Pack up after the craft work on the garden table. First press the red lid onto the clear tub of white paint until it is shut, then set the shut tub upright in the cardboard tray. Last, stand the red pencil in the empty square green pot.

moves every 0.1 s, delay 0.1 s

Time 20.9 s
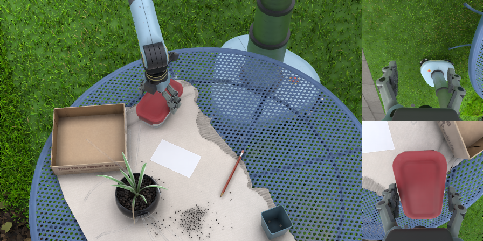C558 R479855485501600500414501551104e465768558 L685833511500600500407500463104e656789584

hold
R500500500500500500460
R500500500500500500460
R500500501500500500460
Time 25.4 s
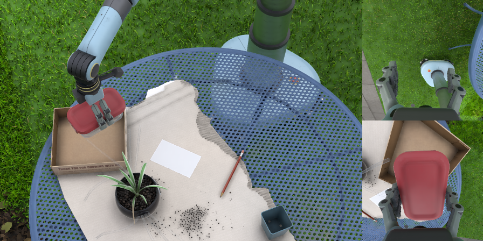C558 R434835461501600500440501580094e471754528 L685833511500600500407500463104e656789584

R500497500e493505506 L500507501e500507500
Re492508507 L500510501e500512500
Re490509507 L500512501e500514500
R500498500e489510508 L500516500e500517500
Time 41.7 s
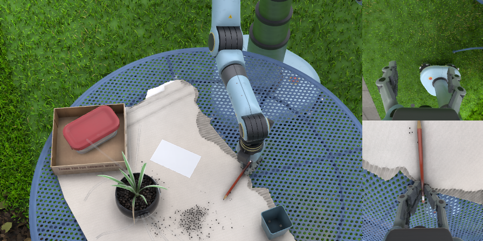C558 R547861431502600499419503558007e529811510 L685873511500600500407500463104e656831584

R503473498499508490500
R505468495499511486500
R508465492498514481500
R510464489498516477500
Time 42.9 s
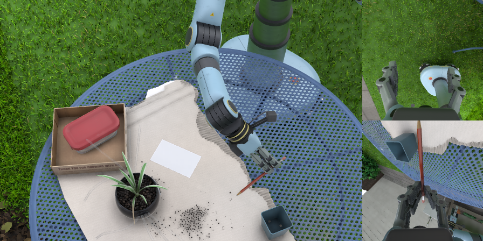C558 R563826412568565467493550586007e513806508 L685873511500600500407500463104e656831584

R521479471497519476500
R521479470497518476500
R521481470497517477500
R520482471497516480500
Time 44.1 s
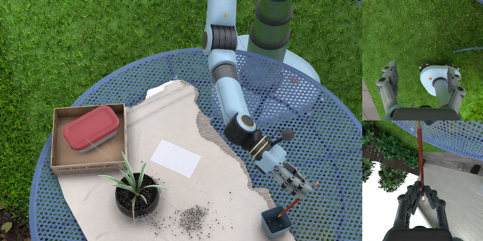C558 R578812390573524436551543574007e525805505 L685873511500600500407500463104e656831584

R500505501
R500511501
R498519501
R496524501
R494527500
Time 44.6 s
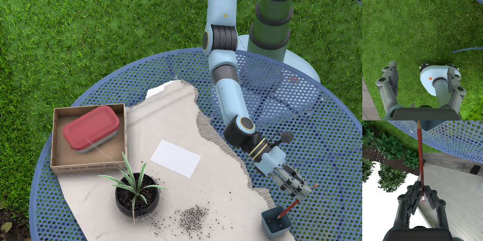C558 R578818390573524436551544574007e525806506 L685873511500600500407500463104e656831584

R493528499501500500500
R491527497
R491526497
R493522498
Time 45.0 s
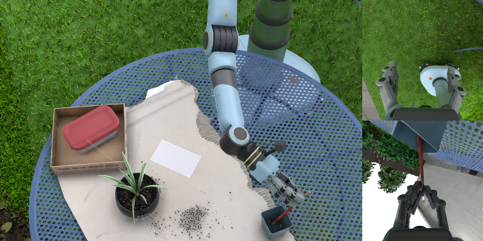C558 R575829389574524437551543575007e526803504 L685873511500600500407500463104e656831584

R496517499
R498512500
R499507500
hold
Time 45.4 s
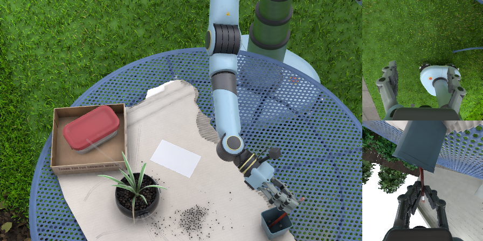C558 R573835389573524436551543575007e527800502 L685873511500600500407500463104e656831584

hold
hold
R499501500500500500533
hold
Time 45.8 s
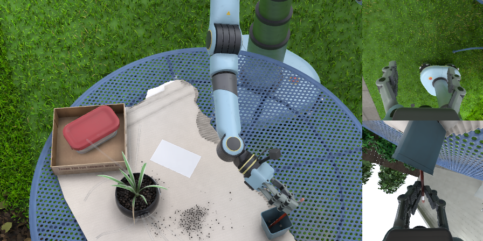C558 R573836389573524436551543575007e527800502 L685873511500600500407500463104e656831584

hold
hold
hold
hold
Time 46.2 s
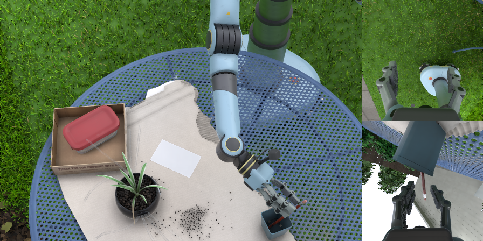C558 R573836389573524436551543575040e527800502 L685873511500600500407500463104e656831584

R500499501
R498495503
R495491507
R492484513
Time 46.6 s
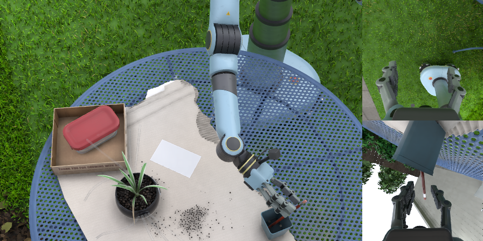C558 R573835389573524436551543575040e525803504 L685873511500600500407500463104e656831584

R490478518500500499540
R491473518500500499540
R493472514499500499540
R496475508499500499540
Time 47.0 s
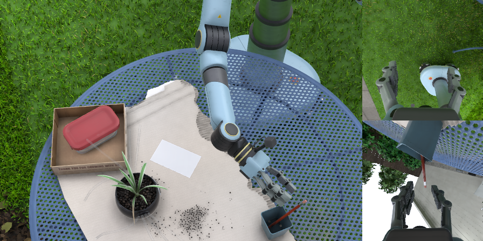C558 R569826396573524436551543575053e517812512 L685873511500600500407500463104e656831584

R498482503500499499540
R500490501500499500531
R501496500
hold
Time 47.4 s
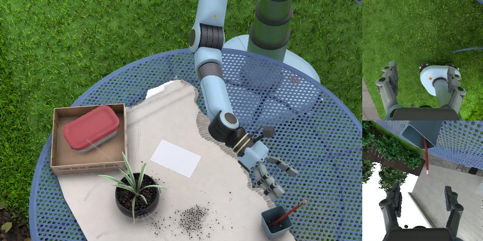C558 R568820397573524436551543575104e515812513 L685873511500600500407500463104e656831584

hold
hold
hold
hold
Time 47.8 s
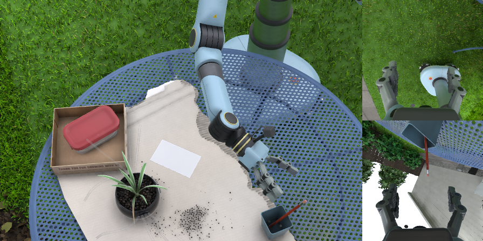C558 R568821397573524436551543575104e515812513 L685873511500600500407500463104e656831584

hold
hold
hold
hold
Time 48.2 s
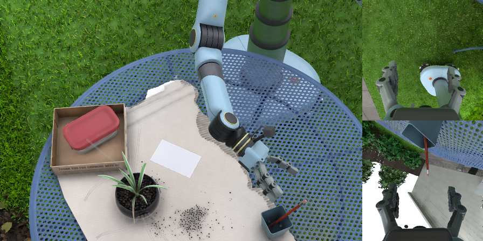C558 R568821397573524436551543575104e515812513 L685873511500600500407500463104e656831584

hold
hold
hold
hold
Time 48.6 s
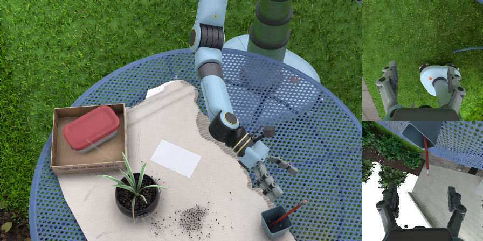C558 R568821397573524436551543575104e515812513 L685873511500600500407500463104e656831584

done
